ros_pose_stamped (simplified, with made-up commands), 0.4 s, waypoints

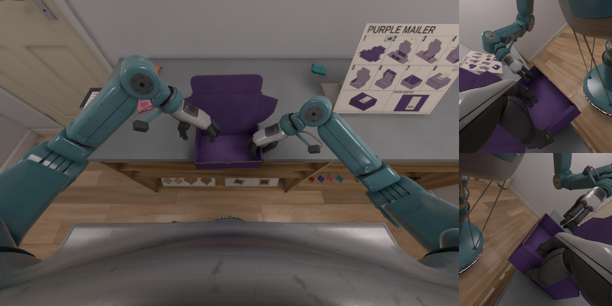R 408 -107 793, 0 4 -100, -2 100 4, 4, tips 16 38 123, 23 56 124, 4 57 123. L 419 98 868, 0 12 -99, -2 99 12, 65, tips 15 -7 124, 21 -87 125, 4 -87 125. Base. Head 0 63. Camera 156 0 1281, 45 0 -89, 0 -100 0
right_pose: {position: {x: 0.4084, y: -0.1069, z: 0.7930}, orientation: {x: -0.011, y: 1.000, z: 0.018, w: 0.000}}
right_gripper: {position: 0.0036}
right_thumb: {thumb_x: 0.0160, thumb_y: 0.0382, thumb_z: 0.1232}
right_index: {index_x: 0.0233, index_y: 0.0563, index_z: 0.1241}
right_middle: {middle_x: 0.0044, middle_y: 0.0572, middle_z: 0.1230}
left_pose: {position: {x: 0.4194, y: 0.0980, z: 0.8682}, orientation: {x: -0.012, y: 0.998, z: 0.060, w: 0.002}}
left_gripper: {position: 0.0653}
left_thumb: {thumb_x: 0.0151, thumb_y: -0.0066, thumb_z: 0.1241}
left_index: {index_x: 0.0210, index_y: -0.0866, index_z: 0.1253}
left_middle: {middle_x: 0.0042, middle_y: -0.0872, middle_z: 0.1252}
base: {forward: 0.0000, left: 0.0000, turn_left: 0.000}
head: {pan: 0.000, tilt: 1.101}

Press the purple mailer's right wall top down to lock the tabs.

right_pose: {position: {x: 0.4184, y: -0.1079, z: 0.7910}, orientation: {x: -0.012, y: 1.000, z: 0.017, w: 0.000}}
right_gripper: {position: 0.0008}
right_thumb: {thumb_x: 0.0180, thumb_y: 0.0631, thumb_z: 0.1118}
right_index: {index_x: 0.0202, index_y: 0.0395, index_z: 0.1165}
right_middle: {middle_x: 0.0046, middle_y: 0.0504, middle_z: 0.1202}
left_pose: {position: {x: 0.4373, y: 0.0861, z: 0.8769}, orientation: {x: -0.011, y: 0.998, z: 0.061, w: 0.002}}
left_gripper: {position: 0.0545}
left_thumb: {thumb_x: 0.0151, thumb_y: -0.0126, thumb_z: 0.1241}
left_index: {index_x: 0.0210, index_y: -0.0816, index_z: 0.1253}
left_middle: {middle_x: 0.0042, middle_y: -0.0822, middle_z: 0.1252}
base: {forward: 0.0002, left: -0.0002, turn_left: 0.000}
head: {pan: -0.006, tilt: 1.099}
